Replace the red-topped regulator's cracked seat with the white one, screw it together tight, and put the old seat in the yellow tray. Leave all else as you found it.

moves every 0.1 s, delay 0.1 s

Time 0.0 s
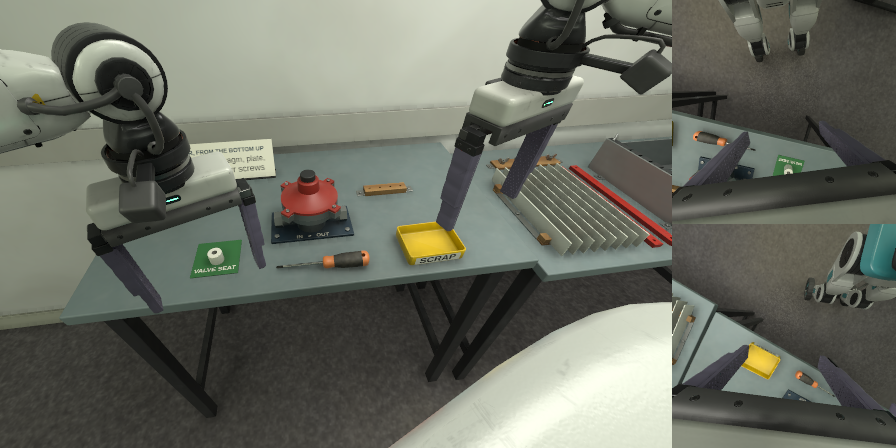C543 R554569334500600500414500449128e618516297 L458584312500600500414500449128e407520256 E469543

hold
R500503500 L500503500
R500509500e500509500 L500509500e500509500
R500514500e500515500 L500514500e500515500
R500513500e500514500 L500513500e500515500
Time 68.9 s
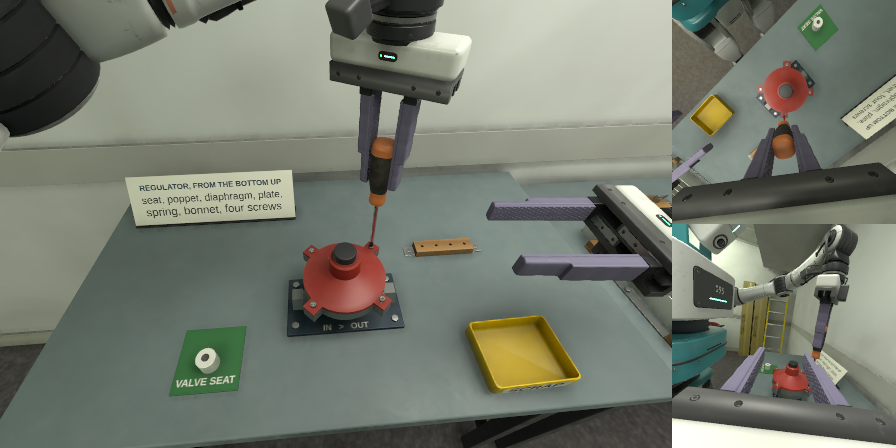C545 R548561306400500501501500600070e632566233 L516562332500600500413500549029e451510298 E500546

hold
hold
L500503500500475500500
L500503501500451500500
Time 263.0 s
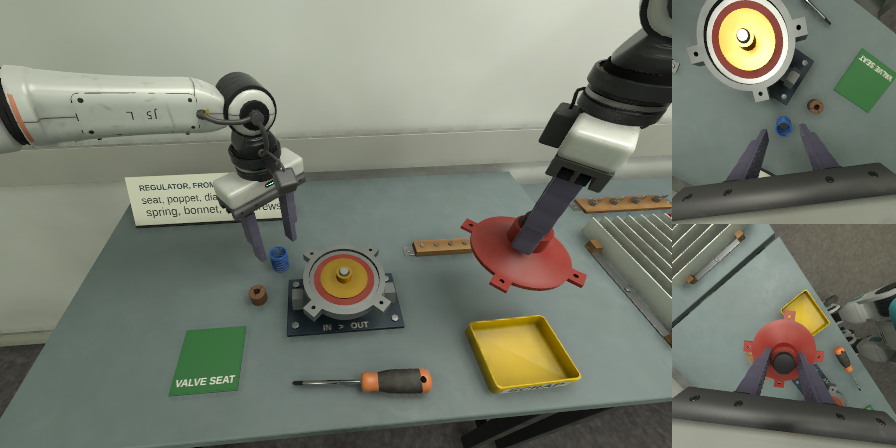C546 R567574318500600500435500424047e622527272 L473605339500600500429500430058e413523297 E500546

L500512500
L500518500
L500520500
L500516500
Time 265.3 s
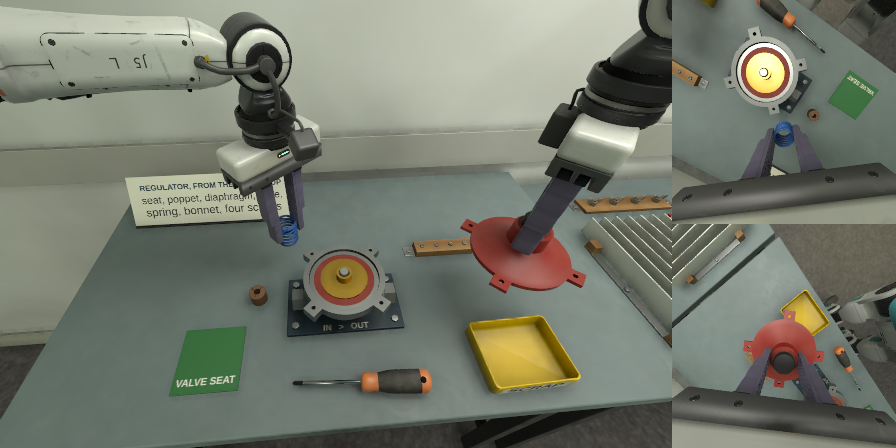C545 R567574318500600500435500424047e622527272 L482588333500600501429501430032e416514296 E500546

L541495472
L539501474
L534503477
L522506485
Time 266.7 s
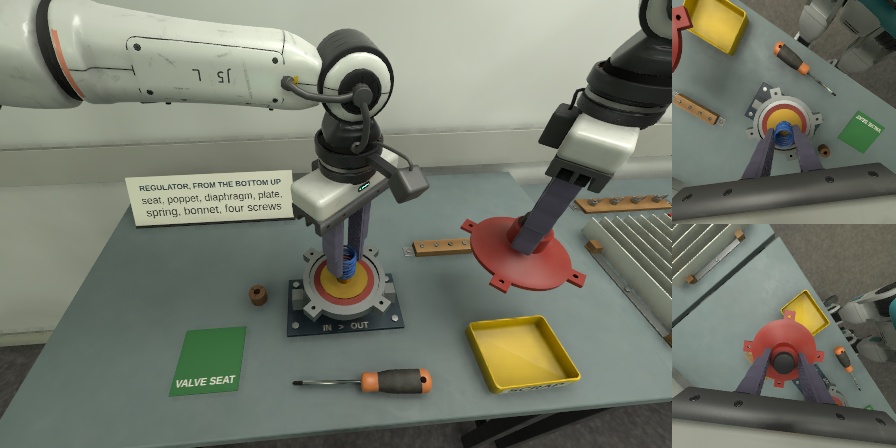C546 R567574318500600500435500424047e622527272 L504590318500600500429500430032e432513299 E500546

L500503500
L500504500
hold
hold
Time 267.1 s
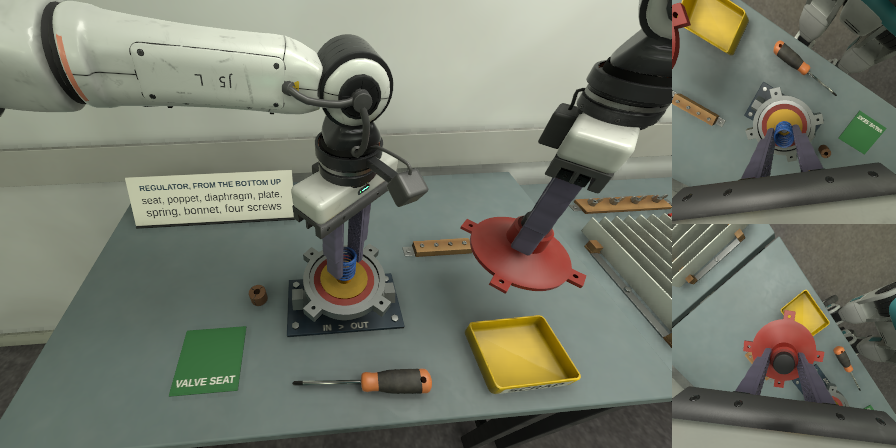C546 R567574318500600500435500424047e622527272 L504591318500600500429500430032e432513300 E500546

hold
L500503500
L500507500e502500500
L500507500
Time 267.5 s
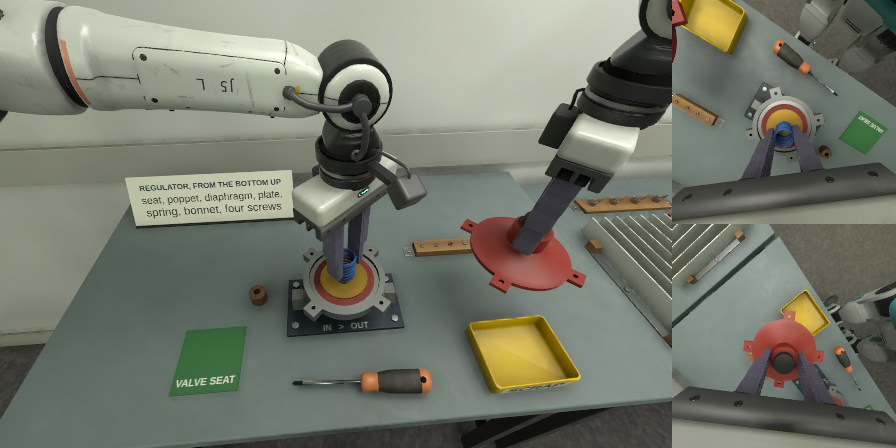C545 R567574318500600500435500424047e622527272 L504592318500600500429500430032e432514300 E500546

L500504500
L499502500
L499501500500500500525
hold
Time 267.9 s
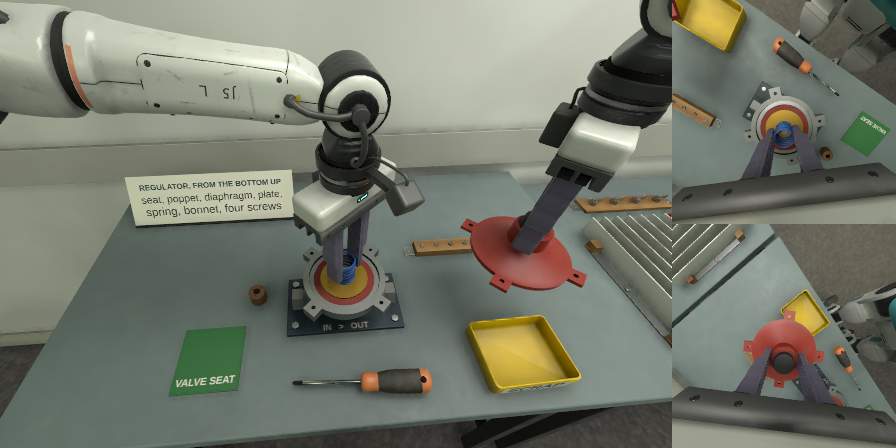C546 R567574318500600500435500424047e622527272 L504594318500600500429500430032e432514300 E500546

hold
hold
hold
hold
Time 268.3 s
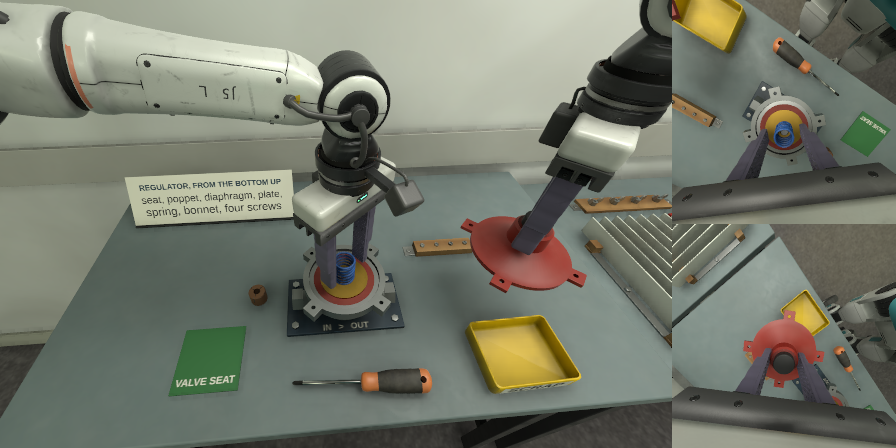C546 R567574318500600500435500424047e622527272 L504594318500600500429500430057e432514300 E500546

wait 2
L500490500
L500480500
L498474500
R499499500 L493474499
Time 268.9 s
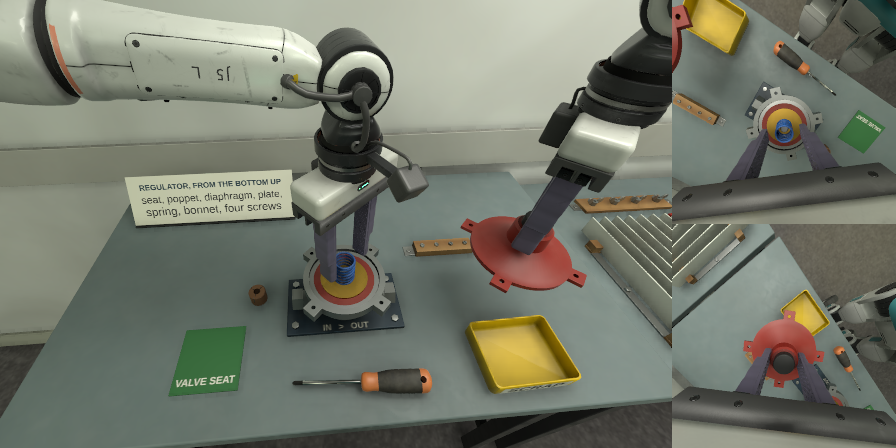C546 R567574318500600500435500424047e622527272 L504588318500600500429501430057e432512299 E500546

R492499500 L481479498
R483499500 L467485498
R471499500 L456491498
R461499500e480493521 L450495497e456498485
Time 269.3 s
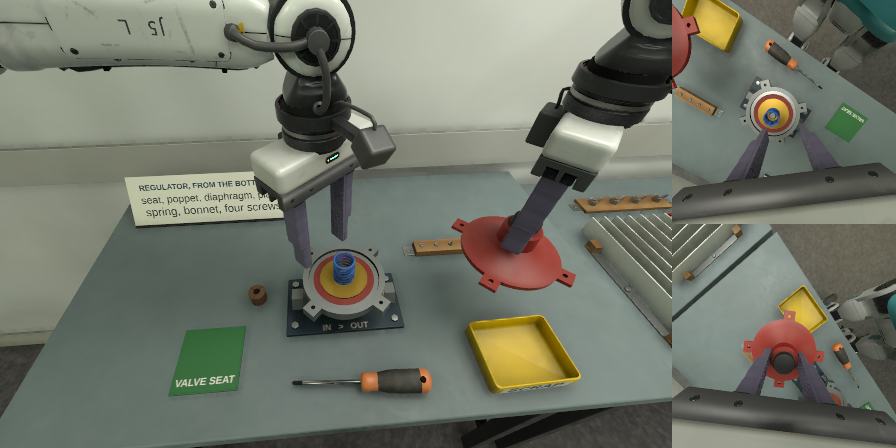C546 R562574318500600500435500424047e621527274 L494580318501600501429501430057e424508296 E500546

R454499500e474492525 L448499496499500501500e456500482
R451499500e469493526 L448500496e457503480
R449499500e466494526 L448500496
R449499500e464495524 L448500496
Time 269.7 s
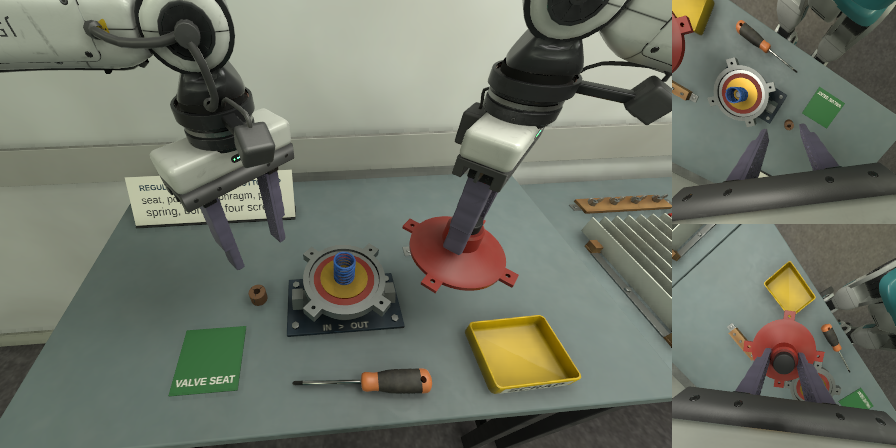C546 R541574318501600500435500424047e609524285 L471579316500600500429500430057e404508288 E500546

R449499500e461495522 L449500497
R450499500e460494519 L449500497
R451499500 L450500496
R453500500501500501500 L454500496
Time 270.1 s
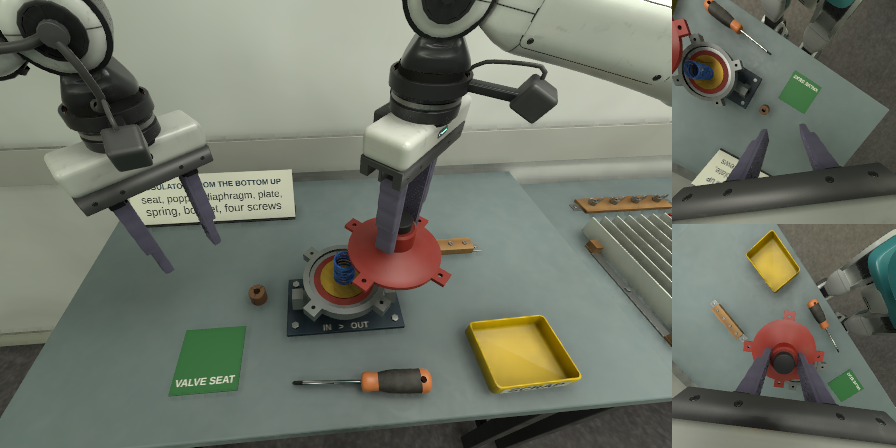C546 R519574318501600499435500424047e591521295 L448579315500600500429500430057e386512276 E500546

R463503501 L465500498
R475507500 L477500499
R488515500 L489500499
R497521500
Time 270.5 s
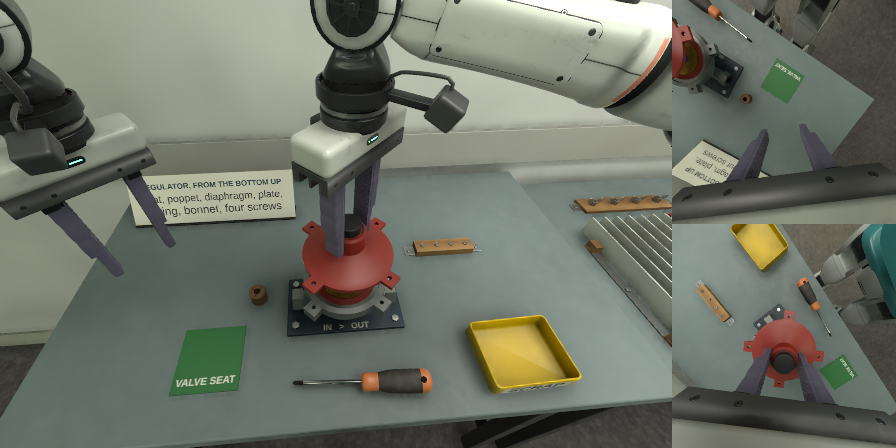C545 R504578318500600500435500424047e576522300 L434579314500600500429500430057e377517266 E500546

R501520500 L500500500
R501514500
R500508500
R500504500
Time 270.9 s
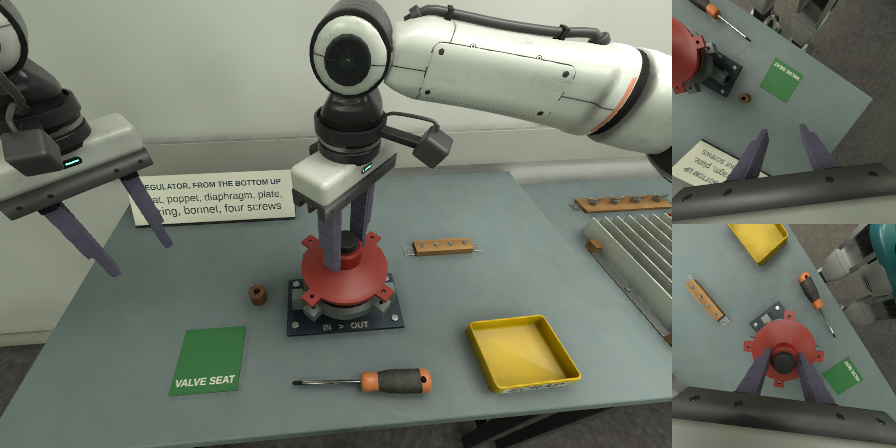C546 R504584318500600500435500424047e577526301 L434579314500600500429500430057e377517266 E500546

hold
R500500500
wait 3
R500503500
R500506500
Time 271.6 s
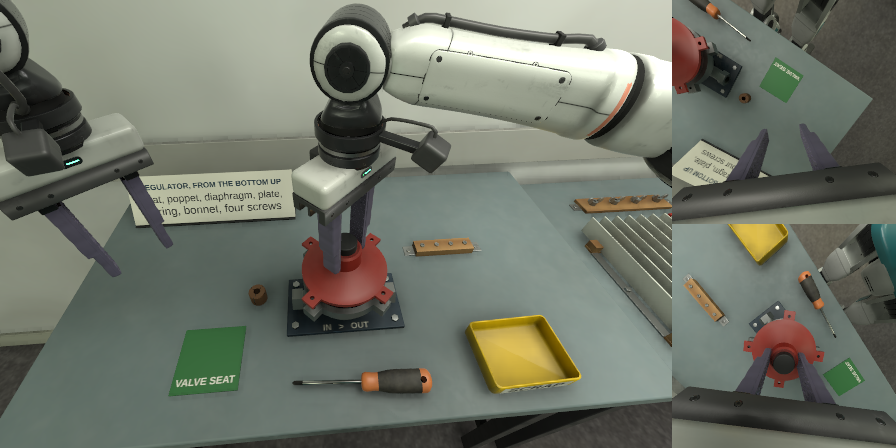C546 R504585318500600500435500424047e577526301 L434579314500600500429500430057e377517266 E500546

R500507499
R500507499e500500500
R500507500
R500506500
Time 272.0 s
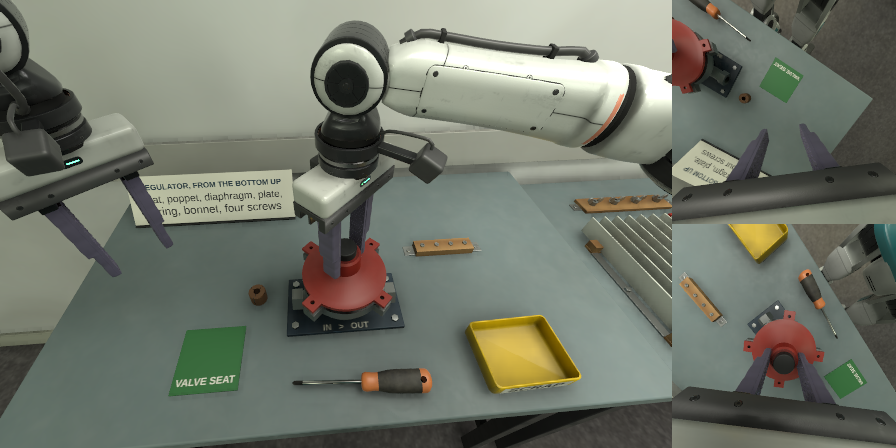C546 R504589318500600500435500424047e577528301 L434579314500600500429500430057e377517266 E500546

R500504500
R500501500
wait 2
R500501500500500500532
hold
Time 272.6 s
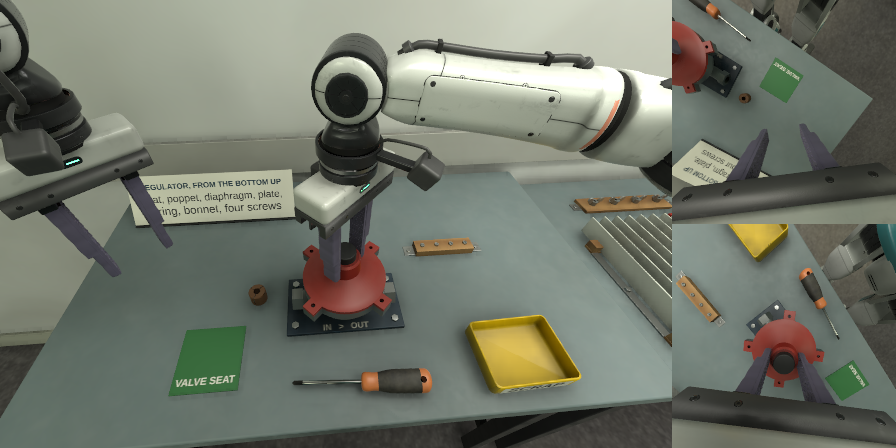C545 R504590318500600500435500424047e577528301 L434579314500600500429500430057e377517266 E500546

hold
hold
hold
hold
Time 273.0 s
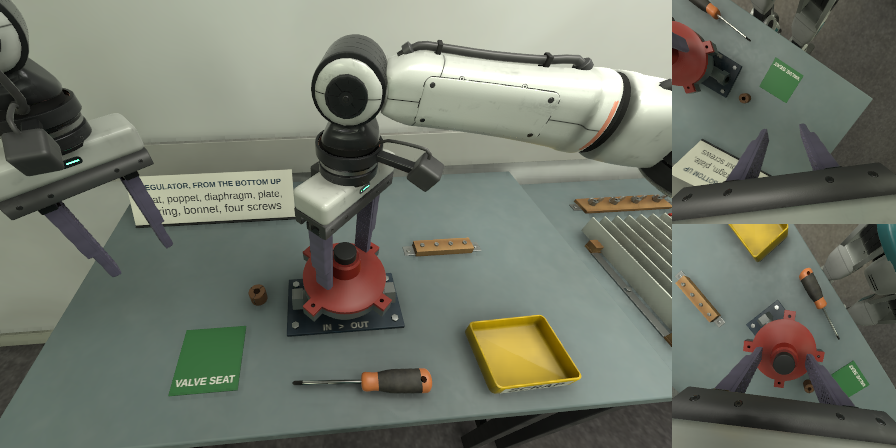C545 R504591318500600500435500424079e577528301 L434579314500600500429500430057e377517266 E500546

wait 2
R500487500
R501475500
R501472501
R504475503
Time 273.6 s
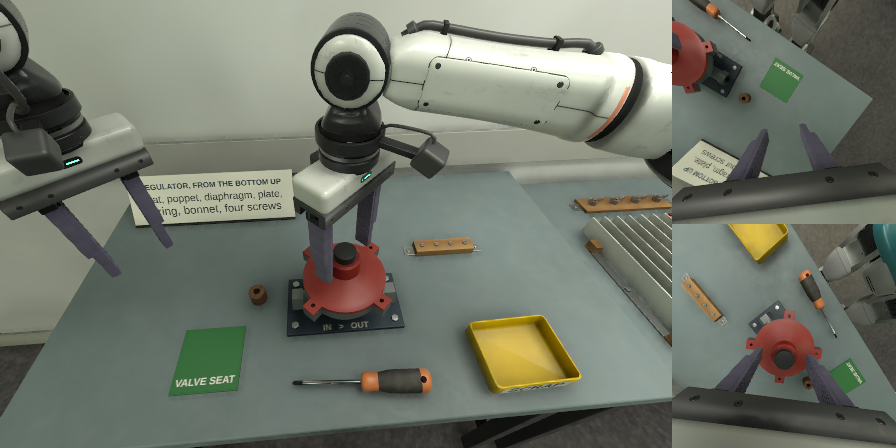C546 R504585318500600500435500424079e577526301 L434579314500600500429500430057e377517266 E500546

R515484511
R528494521
R540499530
R547501536500500500460e526500492
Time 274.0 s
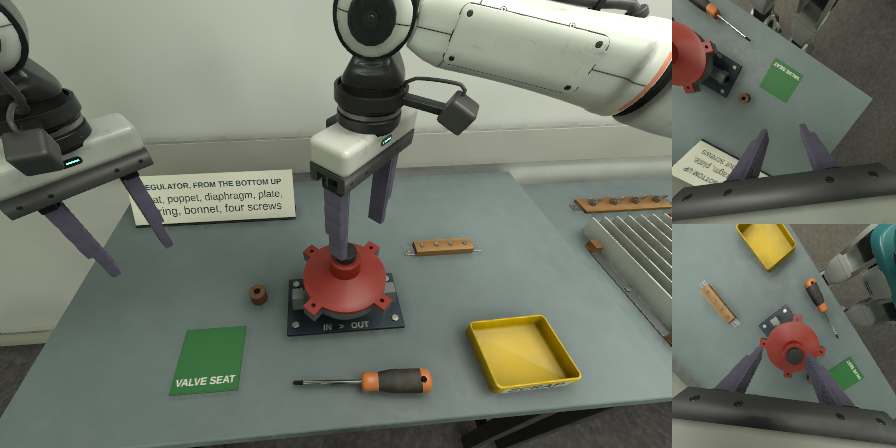C545 R511578323500600500435500424079e581523299 L434579314500600500429500430057e377517266 E500546

R550505538500500500460
R549511537500500500460
R544525532 L500500500
R537539527
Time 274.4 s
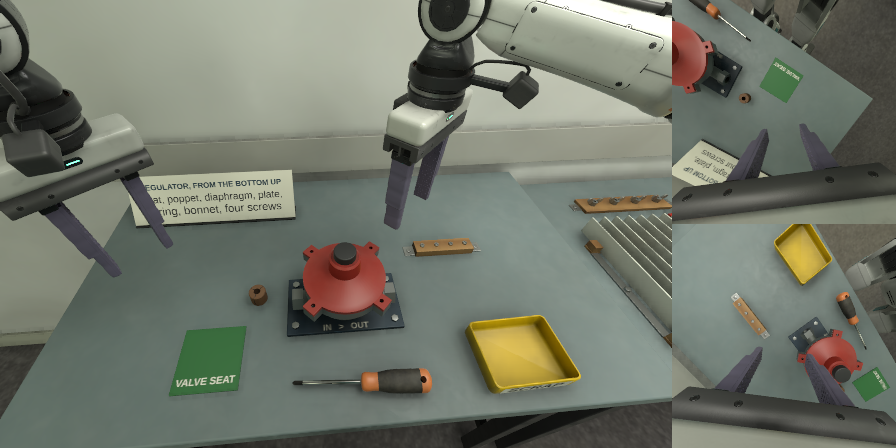C545 R532580339499600499435499424079e592526296 L434579314500600500429500430057e377517266 E500546

R526551520501500499460
R517557513501500499476e504523499
R509554507e503521498
R504545503e501518499
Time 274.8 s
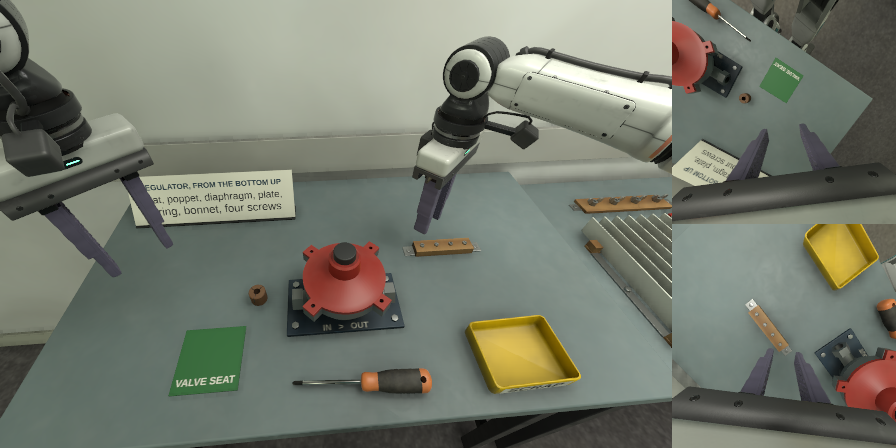C546 R545601348500600499435499424036e596535294 L434579314500600500429500430057e377517266 E500546

R501529501e500513499 Le500497499
R499515500
R499507500
R500504500500500500481
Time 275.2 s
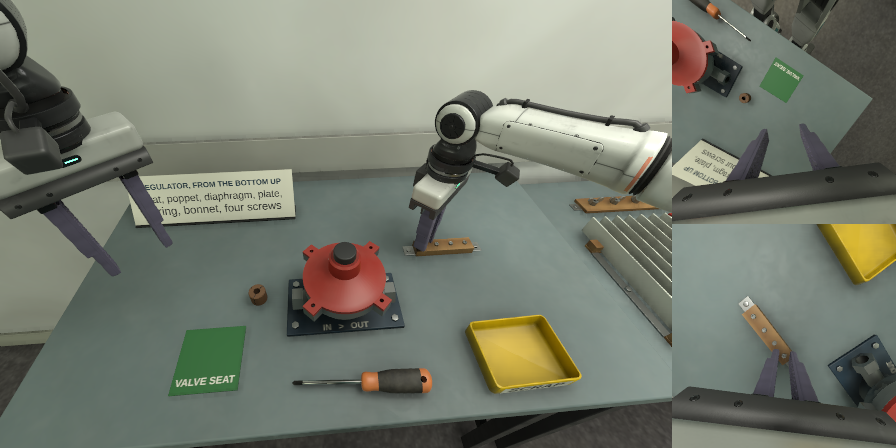C545 R546615349500600500435500424019e596541294 L434579314500600500429500430057e377516266 E500546

R500502500
hold
hold
hold
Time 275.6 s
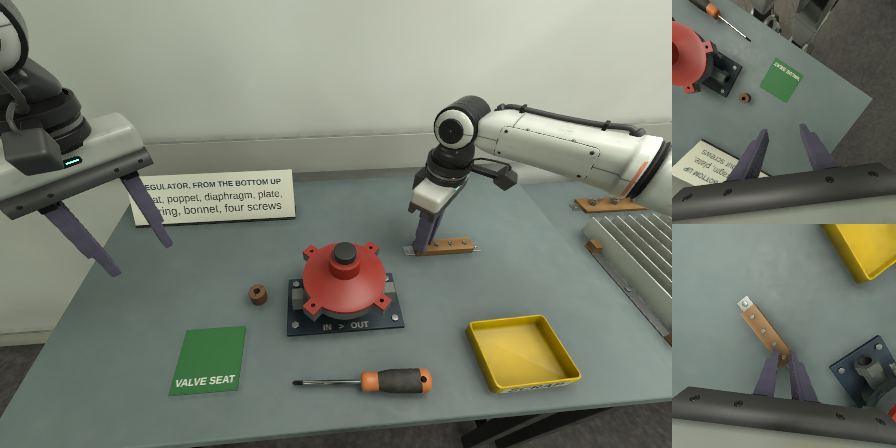C545 R546616349500600500435500424008e596542294 L434579314500600500429500430057e377516266 E500546

hold
hold
hold
R500493500
R499483500
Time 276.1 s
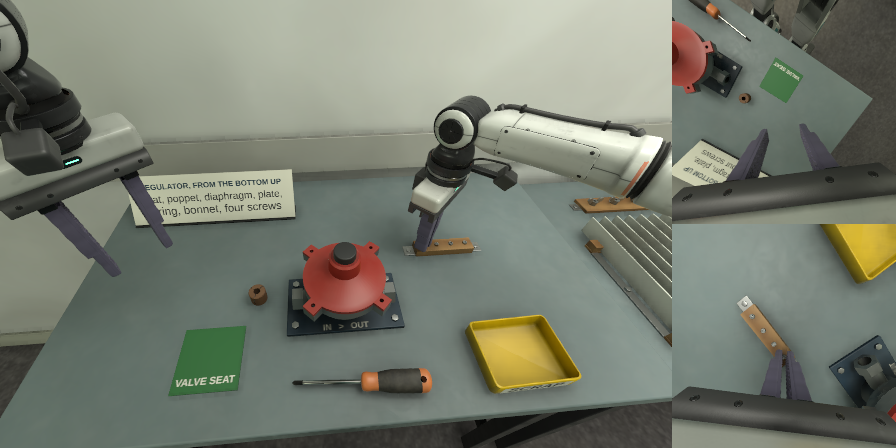C545 R546616349500600500435500424008e596542294 L434579314500600500429500430057e377516266 E500546

R498468500
R494458498
R484451494
R472452490e486475506
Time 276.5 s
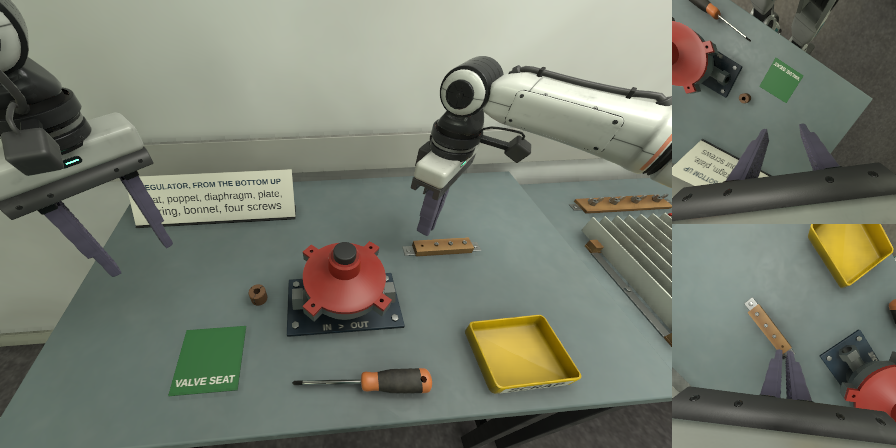C545 R544601349500600500435500424008e596537294 L434579314500600500429500430057e377516266 E500546

R459461486
R449474482
R444486480
R442494480
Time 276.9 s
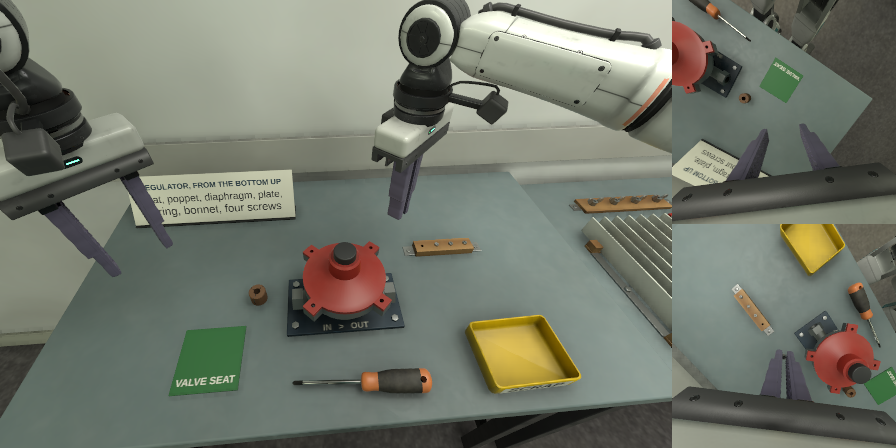C545 R524586342500600500435500424008e587528298 L434579314500600500429500430057e377516266 E500546

R441500479e459496509
R442504480e459496506
R450509483
R461513486
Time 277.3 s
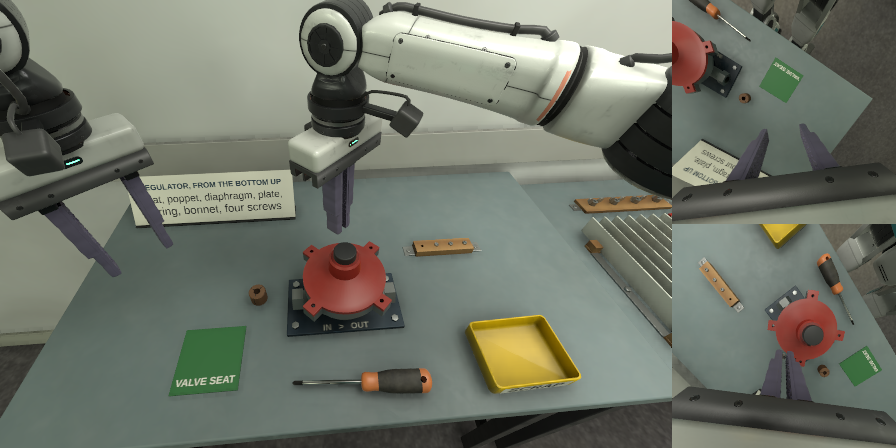C545 R499586333501600500435500424008e569526302 L434579314500600500429500430057e377516266 E500546

R478514492
R492513497
R498509500
R500505500
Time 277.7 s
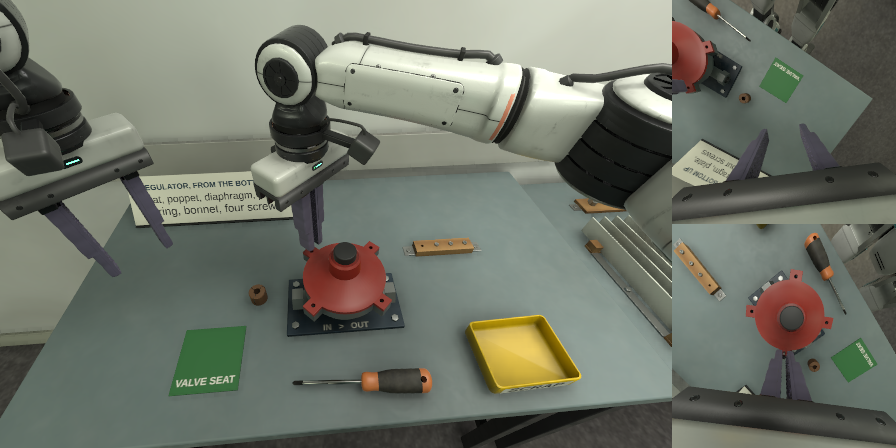C545 R491592330500600500435500424008e560529303 L434579314500600500429500430057e377516266 E500546

R500502500
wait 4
R500501500
hold
R500503500
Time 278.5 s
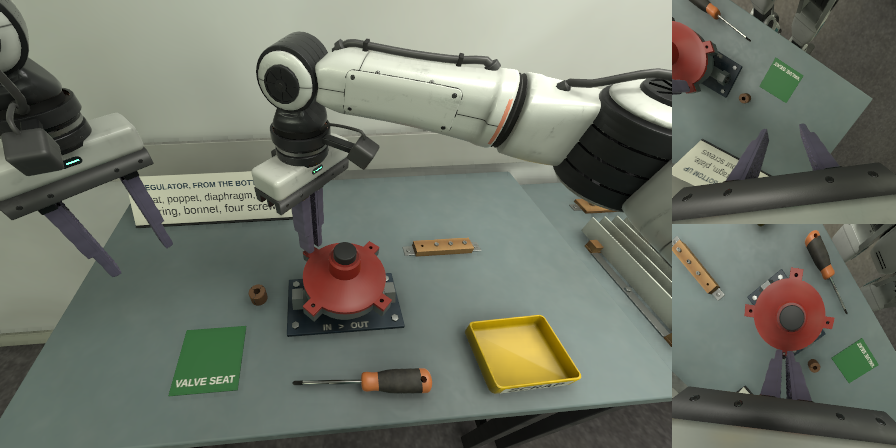C545 R491593330500600500435500424008e561530303 L434579314500600500429500430057e377516266 E500546

R500504500
R500504500
R501504500
R501505500
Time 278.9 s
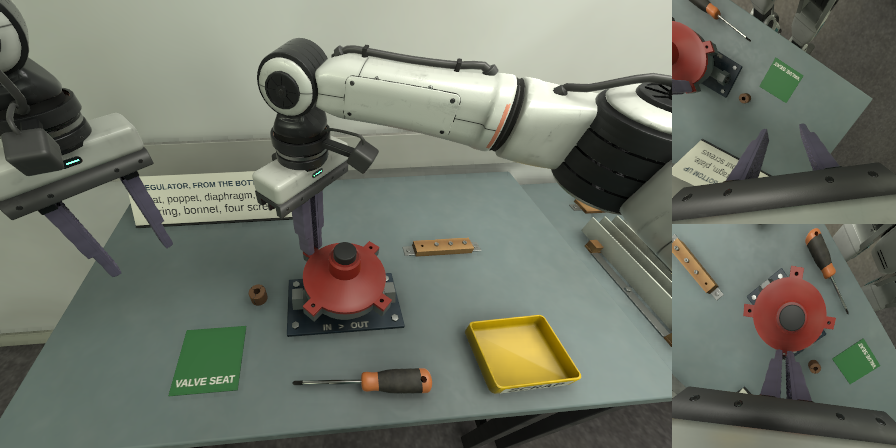C545 R491594330500600500435500424008e561531303 L434579314500600500429500430057e377516266 E500546

R500504500
hold
R500501500
hold
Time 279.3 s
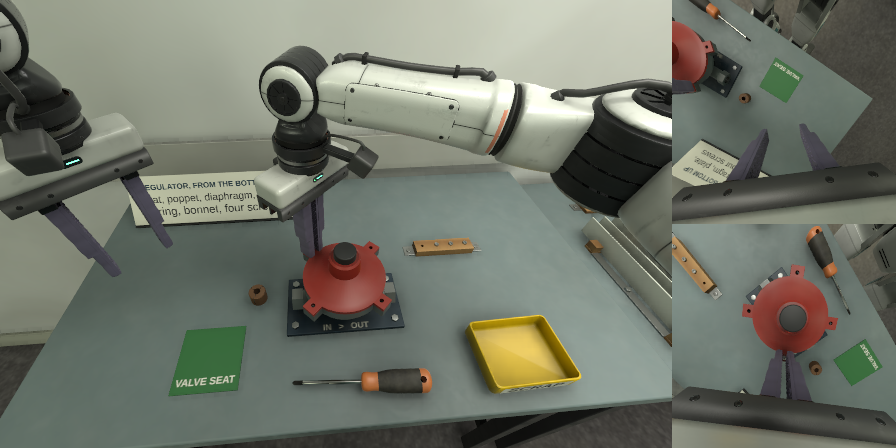C546 R491596330500600500435500424008e561532303 L434579314500600500429500430057e377516266 E500546

hold
R500500500500500500511
hold
hold
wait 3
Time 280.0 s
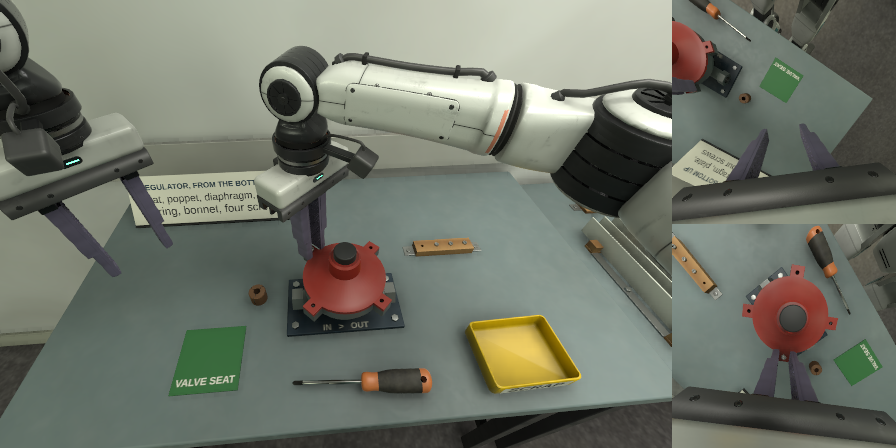C545 R491596330500600500435500424019e561532303 L434579314500600500429500430057e377516266 E500546

R500495500
R500485500
R506478502
R517478506
